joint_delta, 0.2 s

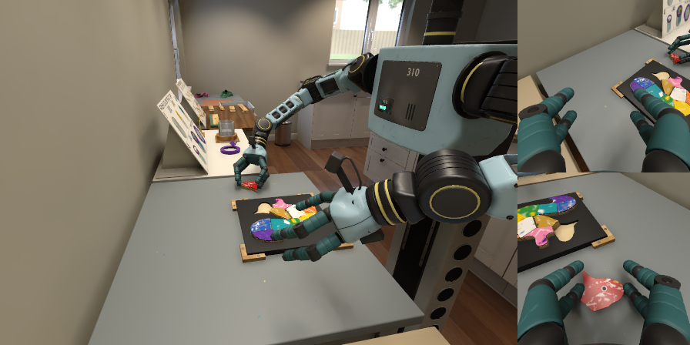R joints 33 73 -61 105 119 -32 22, 464 -204 32, 34 71 -61, 90 -44 0, 52, tips 19 -34 131, 19 34 131, -19 36 131, -19 -36 131. L joints 102 100 -120 134 -94 24 -101, 448 244 157, 63 -53 -57, -64 -76 0, 80, tips 19 48 131, 19 -48 131, -19 -48 131, -19 48 131. Torso joints 731. Base. Camera 579 593 422, -17 -90 -41, -98 18 1

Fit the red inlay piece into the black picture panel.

R523530502546471506571502t500499500i500501500m500497500r500504500 L500501500500500500499501t500500500i500500500m500500500r500500500 B500500500
